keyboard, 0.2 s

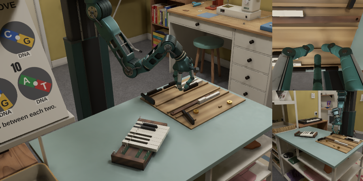R 186 743 1411, -3 100 -1, -99 -3 -12, 22, tips 0 -19 153, 17 10 153, -16 10 153. Base. Camera 836, -3 47 88, 100 6 0

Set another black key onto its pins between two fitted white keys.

> d28 w48 i1
